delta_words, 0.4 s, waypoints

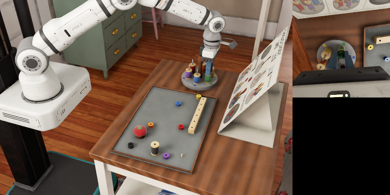R 246 739 1171, -1 100 0, -42 0 -91, 19. Base. Camera 1595, -2 60 80, 100 3 0

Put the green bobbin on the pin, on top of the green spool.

R down 1 tipaway 0 open 15 B500500500
